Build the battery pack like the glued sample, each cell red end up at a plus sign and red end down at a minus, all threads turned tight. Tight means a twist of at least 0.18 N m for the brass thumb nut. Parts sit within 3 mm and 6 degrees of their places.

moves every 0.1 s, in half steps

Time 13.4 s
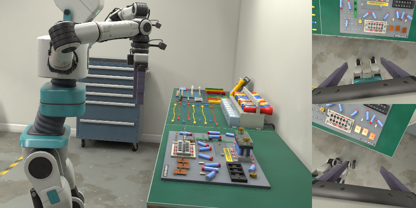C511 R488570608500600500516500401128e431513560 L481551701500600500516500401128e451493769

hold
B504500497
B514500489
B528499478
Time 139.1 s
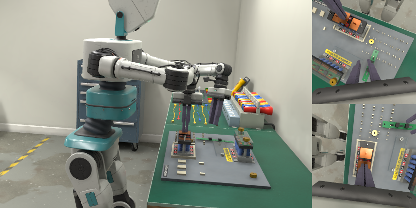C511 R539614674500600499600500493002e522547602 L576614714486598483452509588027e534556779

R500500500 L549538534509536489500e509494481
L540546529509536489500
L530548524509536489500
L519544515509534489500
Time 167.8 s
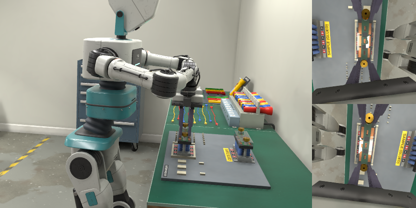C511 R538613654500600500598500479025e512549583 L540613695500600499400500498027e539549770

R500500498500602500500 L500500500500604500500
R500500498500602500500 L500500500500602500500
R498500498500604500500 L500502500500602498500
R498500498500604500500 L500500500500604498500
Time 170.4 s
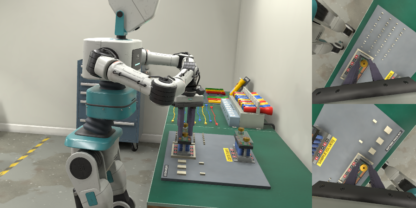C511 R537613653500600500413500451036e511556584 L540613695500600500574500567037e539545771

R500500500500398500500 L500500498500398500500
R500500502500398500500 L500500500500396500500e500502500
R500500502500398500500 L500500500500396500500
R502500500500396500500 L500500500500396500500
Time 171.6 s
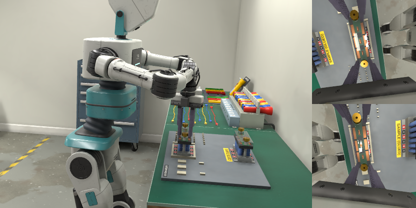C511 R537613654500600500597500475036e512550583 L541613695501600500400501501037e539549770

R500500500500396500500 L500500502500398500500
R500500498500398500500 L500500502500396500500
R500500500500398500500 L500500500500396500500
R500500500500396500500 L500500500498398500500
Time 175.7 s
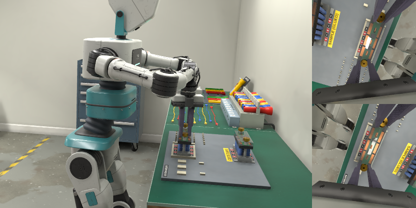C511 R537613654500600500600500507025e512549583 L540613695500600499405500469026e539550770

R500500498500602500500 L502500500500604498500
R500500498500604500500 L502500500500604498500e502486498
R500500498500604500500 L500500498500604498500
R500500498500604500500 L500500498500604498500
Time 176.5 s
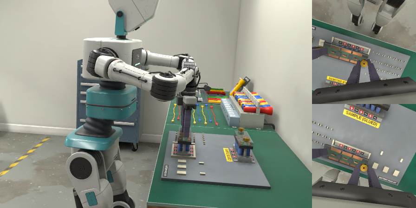C511 R538613653500600500504500400025e511552583 L540613695500600500472500596026e539547770

R498500498500604500500 L500500498500602500500e500490504
R498500498500602500500 L500500498500602500500
R498500500500602500500 L500500500500604500500
R498500500500604500500 L500500500500604500500
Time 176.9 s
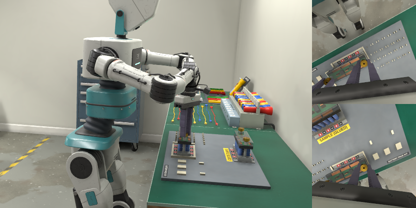C511 R538613653500600500432500427025e511554583 L540613695500600500549500587026e539545770

R498500500500604500500 L500500500500604500500
R498500500500604500500e500508500 L500500500500604500500e500490500
R500500500500580500500 L500500500500580500500
R500500500500536500500 L500500498500538500500
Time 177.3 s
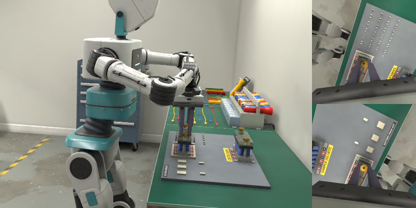C511 R538613653500600500401500484025e511556584 L540613695500600500592500540026e540544771

R500500500500508500500
hold
hold
R500500500500500500511 L500500500500500500511
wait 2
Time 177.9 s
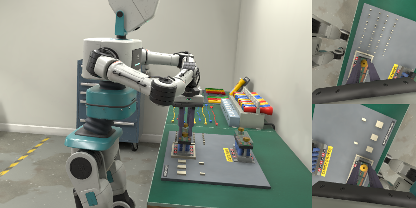C511 R537613653500600500401500485037e511556584 L540613695500600500592500538026e540544770

hold
hold
hold
R500500500500476500500 L500500500500476500500
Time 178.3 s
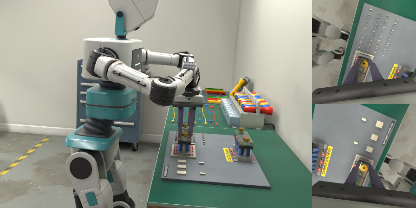C511 R538613653500600500402500482036e511556584 L540613695500600500591500541037e540544770

R500500500500434500500 L500500498500432500500
R500500500500406500500 L500500498500404500500
R500500500500398500500 L500502500500398500500
R500500500500398500500e502484498 L500502500500398500500e500502502
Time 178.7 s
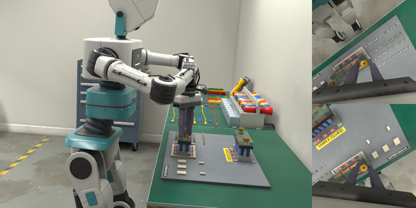C511 R538613653500600500429500429036e511555583 L540613695500600500552500586037e540545770

R500502502500396500500 L500500500500396500500
R502500502500396500500 L500498500500396500500
R500500502498396500500 L500500500500396500500
R500500500498396500500 L500500500500396500500
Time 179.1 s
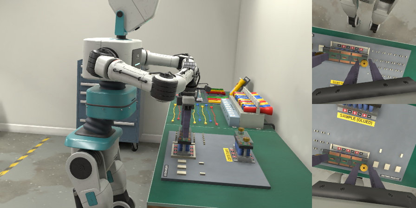C511 R538613653500600500511500401036e511552583 L540613695500600500465500594037e539546770

R500500500500398500500 L500500500500398500500e500502500
R500500500500398500500 L500500500500398500500
R498500500500396500500e502486500 L502500500500396500500
R498500500500396500500 L502500500500396500500
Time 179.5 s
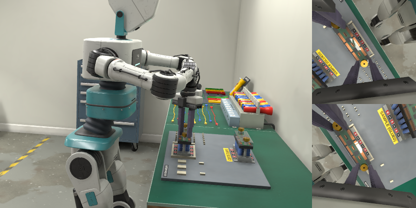C511 R537613653500600500579500439036e512550583 L540613695500600500409500540037e539548770

R500500500500396500500 L500500500500396500500
R500500500500396500500 L500500500500396500500
R500500500500398500500 L500500502500398500500e500500498
R500500500498398500500 L500500500500398500500
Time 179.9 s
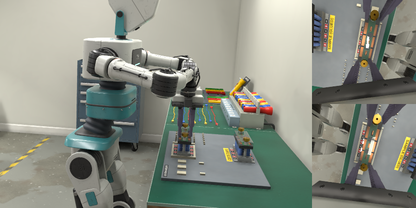C511 R537614653500600500600500503036e512549583 L541613695500600500404500472037e539549770

R500500500500396500500 L500500500500396500500
R498500500500396500500e500486496 L500502502500396500500
R500500498500396500500 L500500500498396500500
R500498500500396500500 L500500500498396500500
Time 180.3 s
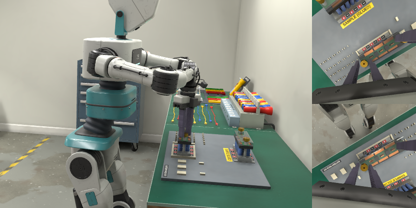C511 R537613653500600500559500581036e512547583 L540613695501600500462500408037e539551770

R500500500500398500500 L500500502500398502500
R500500500500398500500 L498500500500398502500e500504498
R500500498500396500500 L498500500500396500500
R500500498500396500500 L500500500500396500500
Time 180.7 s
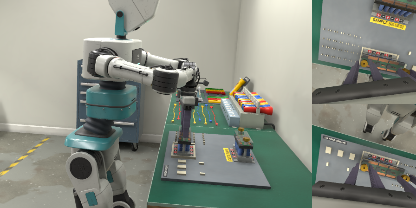C511 R537613653500600500484500599036e512546583 L540613695500600500539500408037e539553770

R500500500500396500500e500490498 L500500500500396500500
R500500500500396500500 L500500500500396500500
R500500500500396500500 L498500500500398500500
R500500500500420500500 L498500500500422500500
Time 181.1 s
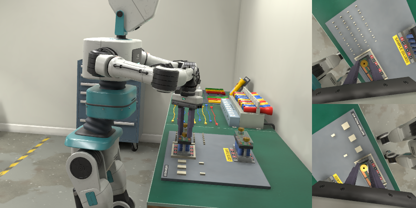C511 R537613653500600500419500559036e512544582 L540613695500600500592500461037e538556770

R502500500500464500500 L500500500500462500500
hold
R500500500
R498500500500500500482 L500500498500502500482
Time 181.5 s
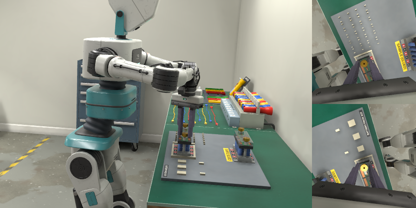C511 R537613653500600500415500552036e512544583 L540613695500600500596500470037e538556770

hold
L500500500
hold
hold
L500500500500500500492
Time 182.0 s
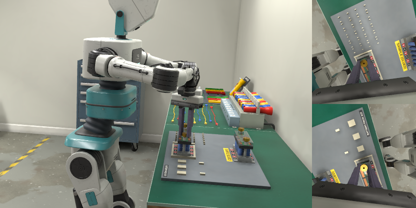C511 R537613653500600500415501552026e512544582 L540613695500600500595500470026e538556769

R500500500500524500500 L500500500500522500500
R500500500500566500490 L500500500500566500500e502488504
R500500500500594500500e500502500 L500500500500594500500
R500500500502602500500 L500500500500602500500
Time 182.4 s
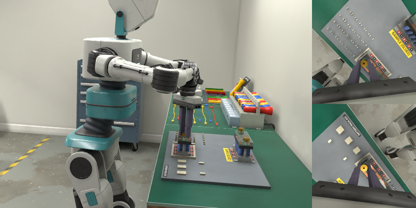C511 R537613653500600500444500583025e512545583 L540613695500600500574500433026e538554770

R500500500502604500500 L500500500500604500500
R500500500500604500500e500504500 L502500500500604500500
R500500500500604500500 L502500500500604500500
R502500500500604500500 L502500500500604500500e502486504
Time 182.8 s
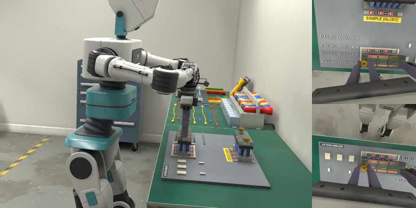C511 R537613653500600500521500598025e512546583 L540613695500600500503500400026e539553770

R502500500500604500500 L502500500500602500500
R502500500500604500500 L502500500500602500500
R502500498500604500500e498502496 L502500500500604498500
R500500498500604500500 L502500498500604498500
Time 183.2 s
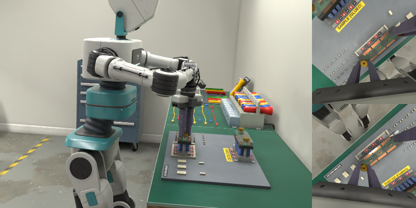C511 R537613654500600500579500562025e512548583 L540613695500600500439500421026e539550770

R500500498500604500500 L502500498500604500500
R500500498500604500500 L502500498500604500500
R500500498500604500500 L502500498500604500500e502486500
R500500498500602500500 L500500498500604500500
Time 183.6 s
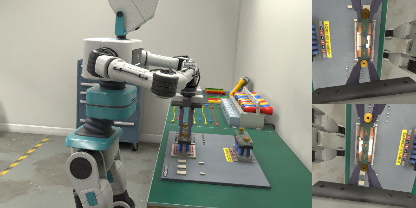C511 R538614654500600500597500477025e512550583 L540613695500600500400500499026e539549770

R500500498500602500500e498502496 L500500498500602498500
R500500498500604500500 L500500498500604500500
R500500498500604500500 L500500498500604500500
R500500498500604500500 L500500498500604500500
